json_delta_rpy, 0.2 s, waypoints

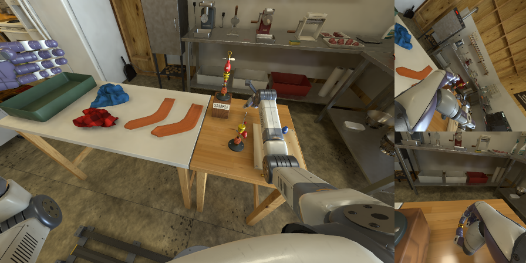R 723 -490 866, 42 27 -87, 56 -83 1, 3, tips 17 34 106, 18 58 108, 7 44 69, -10 41 61, -21 40 55. L 479 182 1299, -4 -100 7, -98 6 20, 96, tips 15 12 123, 21 -106 124, 4 -106 125, -13 -107 122, -28 -104 102. Camera 127 -22 1387, 66 -19 -73, -27 -96 0

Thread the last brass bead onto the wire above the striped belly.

{"right": {"position": {"x": -36.0, "y": 24.2, "z": 38.0}, "rotation": {"roll": 0.5, "pitch": -0.1, "yaw": 2.5}, "grip": 0.00, "thumb": {"thumb_x": 0.0, "thumb_y": 1.8, "thumb_z": -0.9}, "index": {"index_x": 0.3, "index_y": -2.2, "index_z": -0.9}, "middle": {"middle_x": -0.1, "middle_y": 0.0, "middle_z": -0.1}, "ring": {"ring_x": -0.1, "ring_y": 0.2, "ring_z": 0.4}, "little": {"little_x": 0.4, "little_y": 0.0, "little_z": 0.0}}, "left": {"position": {"x": 0.1, "y": -0.2, "z": -0.1}}}
